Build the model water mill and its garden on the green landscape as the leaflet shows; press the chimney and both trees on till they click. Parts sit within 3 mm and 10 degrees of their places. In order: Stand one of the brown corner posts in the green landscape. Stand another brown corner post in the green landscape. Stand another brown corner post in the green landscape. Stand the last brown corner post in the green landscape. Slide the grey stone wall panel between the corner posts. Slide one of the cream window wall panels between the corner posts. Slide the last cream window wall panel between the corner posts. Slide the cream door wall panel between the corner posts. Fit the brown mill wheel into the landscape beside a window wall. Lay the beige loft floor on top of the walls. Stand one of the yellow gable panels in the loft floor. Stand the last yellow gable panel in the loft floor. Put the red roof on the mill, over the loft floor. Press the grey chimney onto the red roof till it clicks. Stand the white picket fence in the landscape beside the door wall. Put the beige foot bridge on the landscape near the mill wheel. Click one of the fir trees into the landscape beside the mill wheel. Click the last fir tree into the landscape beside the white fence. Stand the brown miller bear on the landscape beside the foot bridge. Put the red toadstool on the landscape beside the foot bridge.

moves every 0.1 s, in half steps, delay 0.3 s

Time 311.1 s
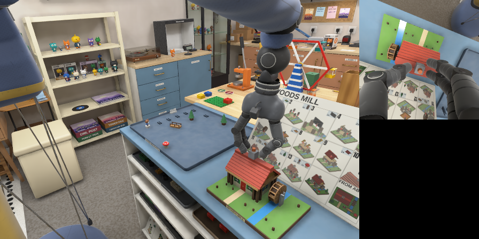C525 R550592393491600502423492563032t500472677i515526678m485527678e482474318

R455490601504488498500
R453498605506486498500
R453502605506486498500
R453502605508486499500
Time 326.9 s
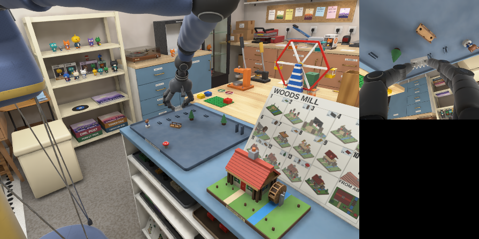C525 R494607521487590542401490492049t500473676i515528678m485562681e514487388

R519502393500530500500
R521502391500532500500
R521502393500532500500e458484405
R519502393498532500500
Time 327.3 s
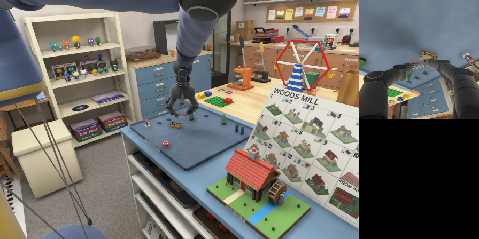C525 R499607498497590543401490514049t500473676i515528678m485562681e508485365

R521502395498532500500
R523502393500532500500
R521502393500532500500
R521500393500532500500
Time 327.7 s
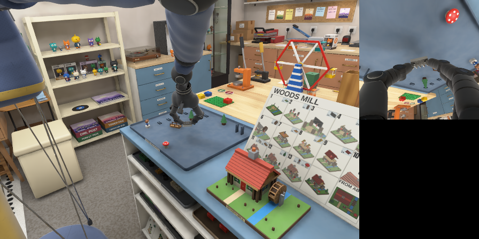C525 R503608478505590543406490533049t500473676i515528678m485562681e499482343

R519502393498532500500
R521502393498532500500
R521502395500530500500
R521502393500528500500
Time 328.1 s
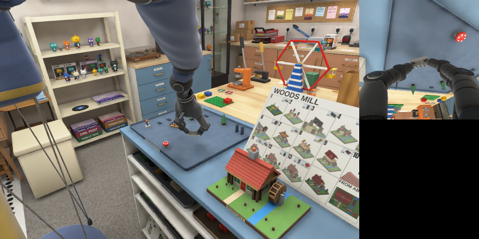C525 R509608456515590541417489554049t500473676i515528678m485562681e487478324

R521502393498528498500
R521502393498528498500e447482452
R523500395500528500500e449488455
R523500393500526500500
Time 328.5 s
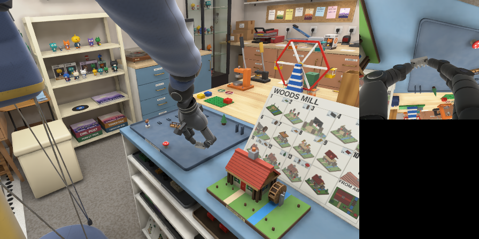C525 R514608433523590536431489571049t500473676i515528678m485562681e474473309

R521504393498524500500
R521508395498522500500
R520520403500522500500
R521534417500520498500e494504496
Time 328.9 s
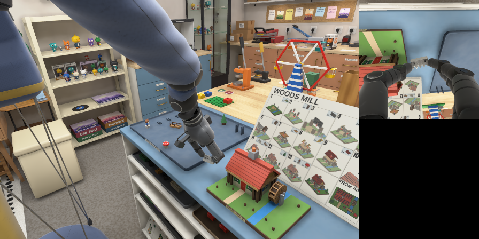C525 R520609410530590530446490584049t500473676i515528678m485562681e460468298

R532542464500512498500
R544542509
R542532531498502500500
R532516528
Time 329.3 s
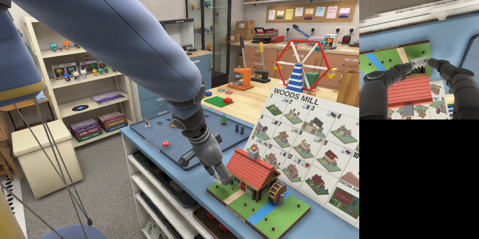C525 R525614388535590525461490592049t500473676i515528678m485562681e452464292

R515504515
hold
hold
R496498500
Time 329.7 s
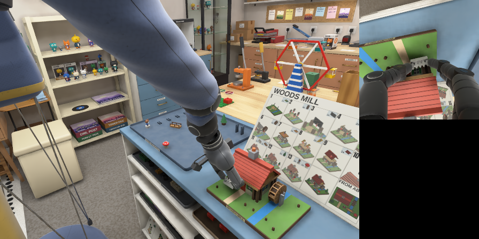C525 R534620393535590524462490592049t500473676i515528678m485562681e461468298

hold
R500500502
R500500502
hold
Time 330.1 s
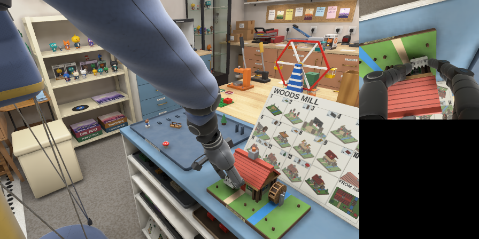C525 R534620393535590524462490592049t500473676i515528678m485562681e462468299

hold
hold
R496498500502502500500
R494498498506506500500
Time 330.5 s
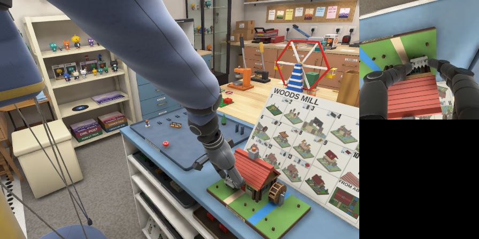C525 R535620394535590524462490592049t500473676i515528678m485562681e462469299

R494500496508506501500
R496504498
R496508500
R498510502
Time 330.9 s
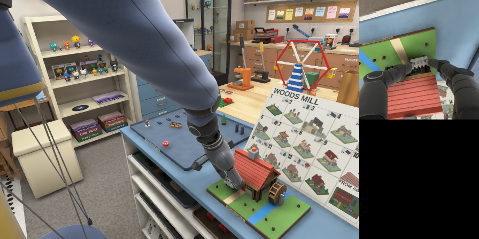C525 R534620393536590525464489593049t500473676i515528678m485562681e461468299

R498510500
R496510500
R496510500
R496506500
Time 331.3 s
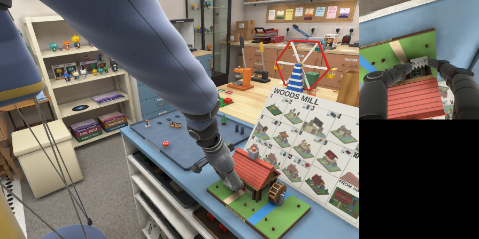C525 R534622393536590526465487593049t500473676i515528678m485562681e462468299

R496496500
hold
hold
hold
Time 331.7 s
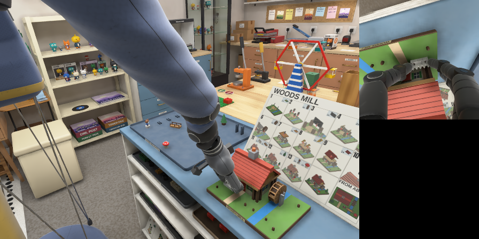C525 R534624393536590526465487593049t500473676i515528678m485562681e463469300

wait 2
Rt500504499i500494499m500505499
Rt500501500i500499500m500501500
Rt500499500i500501500
Rt500497500i500502500m500500501
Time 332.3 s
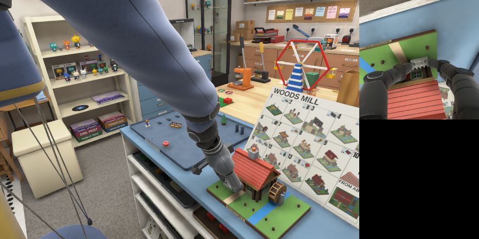C525 R534623393536590526465487593049t500473676i515528678m485562681e462469299

Rt500496500i500503500m500503501
Rt500493500i500507500m500506500
Rt500484500i500515499m500508498
Rt500484500i500514499m500507497
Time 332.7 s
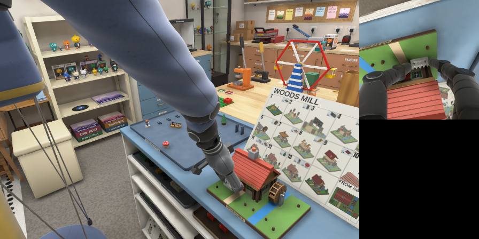C525 R534623393536590526465487593054t500471676i515530678m485564681e462469299

Ri500510500m500504498
Rm500500498
Rm500497499
Rm500495499
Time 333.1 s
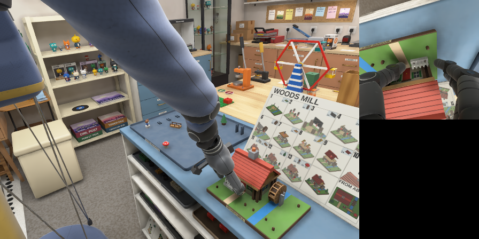C525 R534623393536590526465487593080t500456676i515544678m485572680e462469299

Rm500495500
Rm500494500
Rm500494500
Rm500493500
Rm500493500
Rm500493500
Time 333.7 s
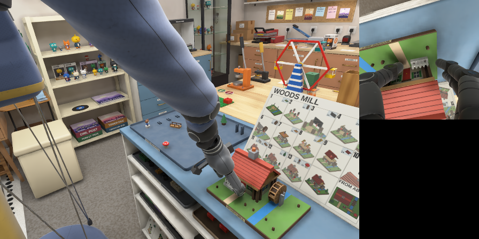C525 R534623393536590526465487593081t500453676i515546678m485567678e462469299

Rm500493500
Rm500493500
Rm500493500
Rm500493500
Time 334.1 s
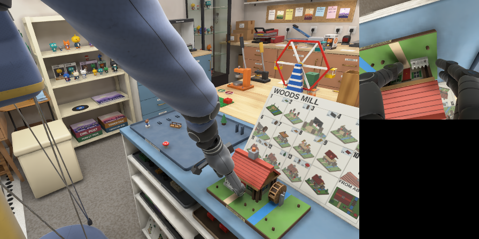C525 R534623393536590526465487593077t500453676i515546678m485559678e462469299

R492496497m500494500
R475490484
R458478473500498500500
R449454477498492500500
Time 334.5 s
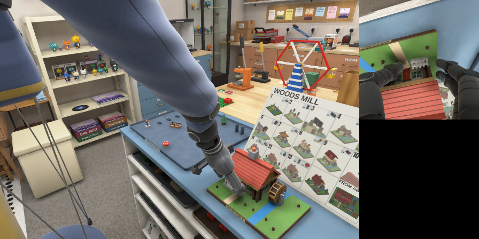C525 R534623393536590526465487593074t500453676i515546678m485551678e462469299

R452436499498484502500
R461440544496472504500
R466458584494460506500e540518527
R469478608491452507500e565530544
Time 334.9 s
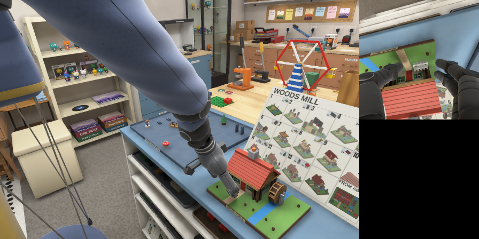C525 R527618389535590527463487592071t500453676i515546678m485547678e455465294

R469490612490450505500e582534560
R465496612488446505500e590538570
R465496612488444503500
R465498612488442503500
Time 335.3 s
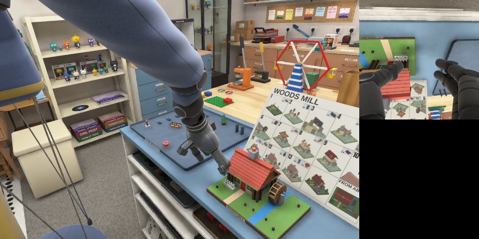C525 R520609403525592531441490580071t500453676i515546678m485547678e457465296

R463500612486438503500
R464502614486438501500
R464502614486438497500
R465502612486436495500
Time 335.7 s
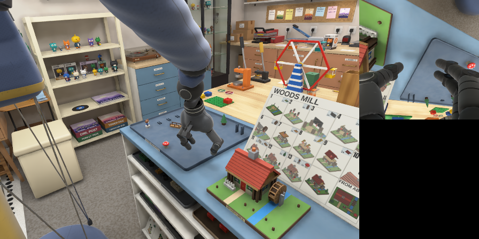C525 R514609423513594530417493556071t500453676i515546678m485547678e474472309

R465500612486436495500e584532630
R463500612486436495500e579526640
R463498612489438491500
R461500610489440491500
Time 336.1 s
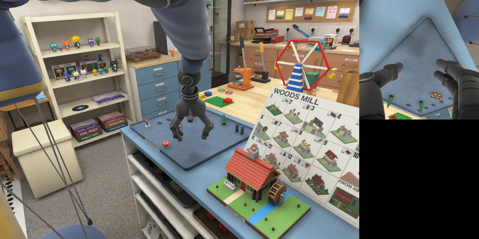C525 R505609449500597523400498508071t500453676i515546678m485547678e492480332

R461500610491440489500
R461502612493442489500e541520641
R461502610493446489500e533516640
R461502610495450490500e525510634
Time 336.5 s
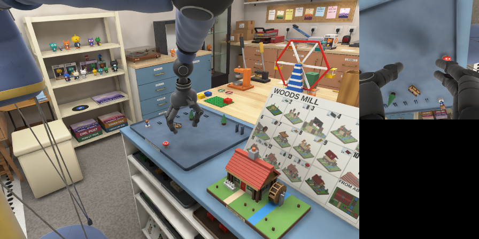C525 R498610472497599514407502463071t500453676i515546678m485547678e507485361

R461504608497454490500
R465506600499460490500
R468512584499468492500
R478522553500478494500
